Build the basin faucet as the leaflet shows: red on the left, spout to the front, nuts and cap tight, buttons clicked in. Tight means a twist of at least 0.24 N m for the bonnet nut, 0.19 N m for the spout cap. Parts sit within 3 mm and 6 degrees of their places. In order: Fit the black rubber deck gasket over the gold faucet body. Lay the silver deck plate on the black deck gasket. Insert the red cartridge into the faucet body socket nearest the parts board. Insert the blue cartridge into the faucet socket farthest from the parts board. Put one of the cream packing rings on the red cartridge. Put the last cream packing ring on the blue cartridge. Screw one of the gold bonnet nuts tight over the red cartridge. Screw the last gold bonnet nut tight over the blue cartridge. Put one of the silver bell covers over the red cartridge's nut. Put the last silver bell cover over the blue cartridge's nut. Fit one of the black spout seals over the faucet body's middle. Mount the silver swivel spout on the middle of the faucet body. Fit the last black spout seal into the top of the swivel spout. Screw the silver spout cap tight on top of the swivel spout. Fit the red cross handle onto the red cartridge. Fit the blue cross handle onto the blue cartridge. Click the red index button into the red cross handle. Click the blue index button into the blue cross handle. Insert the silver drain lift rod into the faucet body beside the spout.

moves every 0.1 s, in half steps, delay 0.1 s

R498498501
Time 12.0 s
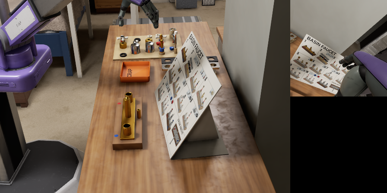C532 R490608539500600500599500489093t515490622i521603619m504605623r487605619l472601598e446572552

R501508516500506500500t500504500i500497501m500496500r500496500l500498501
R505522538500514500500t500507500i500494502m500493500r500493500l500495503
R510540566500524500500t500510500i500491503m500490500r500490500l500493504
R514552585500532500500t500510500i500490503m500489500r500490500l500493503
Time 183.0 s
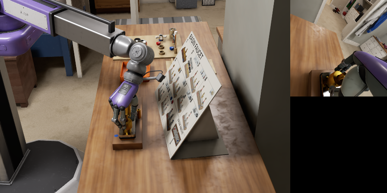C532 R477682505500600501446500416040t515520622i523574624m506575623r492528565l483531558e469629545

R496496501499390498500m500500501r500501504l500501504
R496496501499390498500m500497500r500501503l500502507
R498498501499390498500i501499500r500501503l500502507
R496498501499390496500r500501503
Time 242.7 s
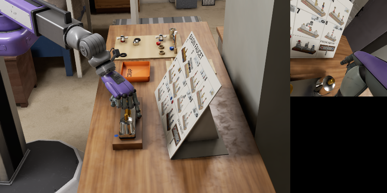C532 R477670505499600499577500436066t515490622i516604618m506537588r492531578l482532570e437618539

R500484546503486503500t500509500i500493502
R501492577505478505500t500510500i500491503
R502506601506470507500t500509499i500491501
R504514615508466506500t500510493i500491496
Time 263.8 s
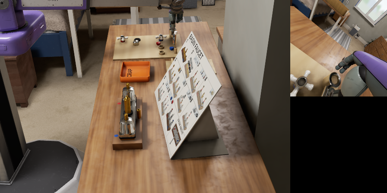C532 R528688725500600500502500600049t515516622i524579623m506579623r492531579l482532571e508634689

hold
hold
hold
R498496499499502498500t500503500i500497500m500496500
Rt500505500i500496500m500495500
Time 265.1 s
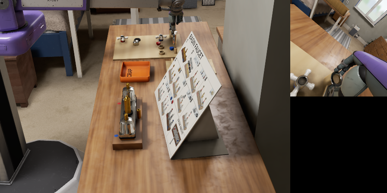C532 R528690725500600500502500600033t515521622i524569623m506569623r492531579l482532571e507636689

Rt503530489i498484496m499485494l502499496
Rr500499496l502499496
Ri498483496m500484494r500499496l502499496
Rr500499496l501499496
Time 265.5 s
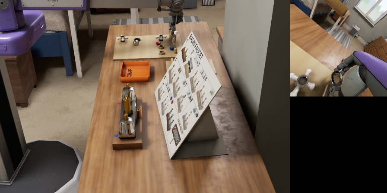C532 R528690725500600500502500600030t515524621i524569623m506568622r492530575l483530566e507636689

Rr500499496l501499496
R498492499t503529489r500499496l501500497
R498478499r500499496l501500498
R498460499r500499496l500501498
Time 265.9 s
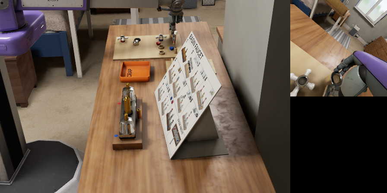C532 R528690725500600500502500600029t515524622i524568623m506568623r492529570l484529561e507636689

R498446499
R498444499m499485495r500500496l500501499
R498448499
R498458499r500500497l500501498
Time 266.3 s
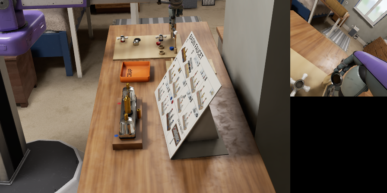C532 R528680725501600500502500600029t515523622i524568623m506567623r492528567l483530559e507628689

R498474499
Rr500500497
hold
hold
hold
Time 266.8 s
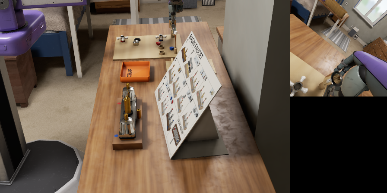C532 R528676725500600500502500600029t515523622i524568623m505567623r492528564l483531556e507624689

R494482479498504501500
R487470456498510501500
R478468423498516501500
R470478402500522500500
R468484388500526500500
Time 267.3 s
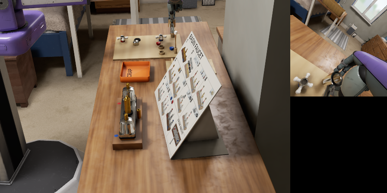C532 R526672717500600500508500600029t515523622i524568623m505567623r492528564l483531556e503621682

R468484386498526501500
R470484386498524501500
R470484388498524501500
R470484386498526501500
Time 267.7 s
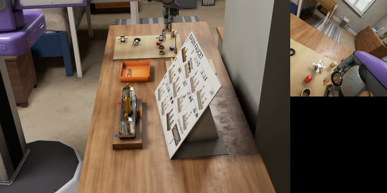C532 R520670695500600500525500597029t515523622i524568623m505567623r492528564l483531556e492618662

R468484386496526501500
R467486385496526501500
R468486388499524502500
R470486388499524502500
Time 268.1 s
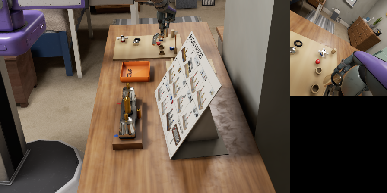C532 R514667672500600499542501591029t515523622i524568623m505567623r492528564l483531556e480616644

R470484386498524501500
R468484386498526501500
R468484386498526501500
R470486388496526501500
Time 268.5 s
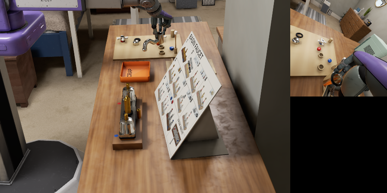C532 R508665649499600500558501582029t515523622i524568623m505567623r492528564l483531556e470614626

R470486388496524501500
R468486388496524501500
R468484386498526501500
R470484386498526501500
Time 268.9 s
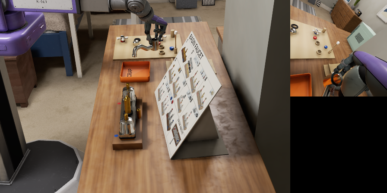C532 R502662627499600499571501570029t515523622i524567623m505567623r492528564l483531556e461612610

R470486388499524502500
R470486388497524503500
R468486386496526501500
R468484388496526501500
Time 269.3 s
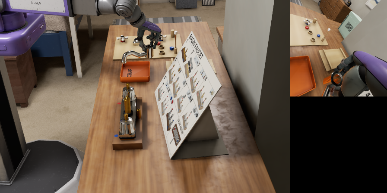C532 R496660604498600499582502557029t515523622i524567623m505567623r492528564l483531556e453610594

R470484386498526501500
R470486388498526501500
R470486388496526501500
R471486390496524501500
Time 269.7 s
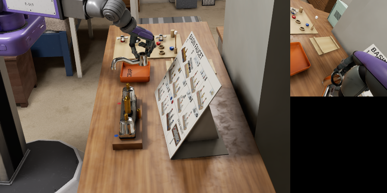C532 R490657581498600499591502540029t515523622i524567623m505567623r492528564l483531556e445607579

R470486388496524501500
R470486386498526501500
R468484388498526501500
R470484388498526501500i497483495m501486494
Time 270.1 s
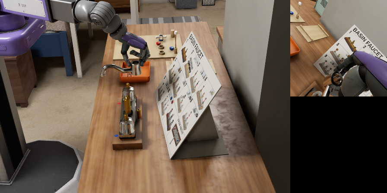C532 R484655558498600498597503524029t515523622i524567623m505567623r492528564l483531556e439605564

R471490392496524501500
R475508403497522503500
R478528423498518501500
R487540456498510501500
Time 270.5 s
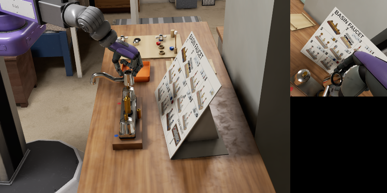C532 R478654536497600498600503507029t515523622i524567623m507567623r492528564l483531556e434604549

R495540483498504501500
R500524500
hold
R499498502
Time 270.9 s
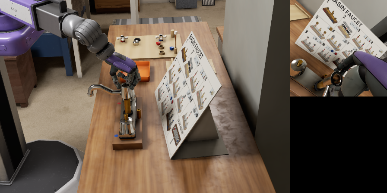C532 R477662530497600498600503502030t515523622i524567623m507567623r492528564l483531556e433611545

hold
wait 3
R499498504
hold
hold
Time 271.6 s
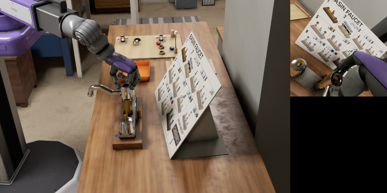C532 R477662531497600497600503502029t515523622i524567623m507567623r492528564l483531556e433611546

hold
R500502500499502504500
R500506500
R500510500
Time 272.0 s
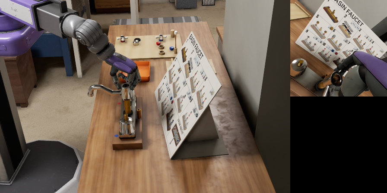C532 R477662531496600497600504502029t515523622i524567623m507567623r492528564l483531556e433611546

R500512500
R500514500
R498512501
R498506501
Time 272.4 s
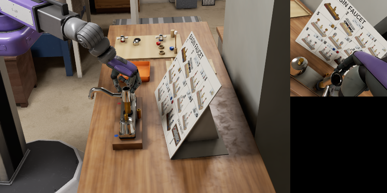C532 R477666531495600497600505501029t515523622i524567623m507567623r492528564l483531556e434613546

hold
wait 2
R499512502
R499528502t504531488i497484496m499487495
R498540501
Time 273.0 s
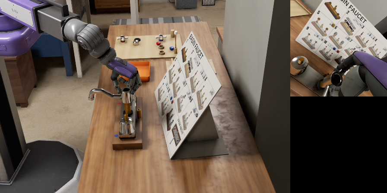C532 R477667531495600497600505501029t515523622i524567623m507567623r492528564l483531556e434615546

R498540501
R500536500
R501530502
R498516501
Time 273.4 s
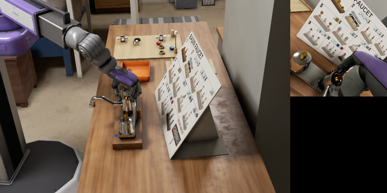C532 R477675531495600497600505501030t516523622i523568623m506567623r492528564l483531556e434622546

R498504501
hold
hold
R498500501500502500500t501516495i499492498m500493497
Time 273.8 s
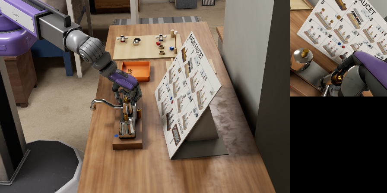C532 R477678531495600497600505501030t516523622i523568623m506567623r492528564l483531556e434624546

Rt501500500i500501500m500501500r500500499
Rt500499500r500500499
R499494502r499500500
R501474502t500500499i500501500m500501500r499500500
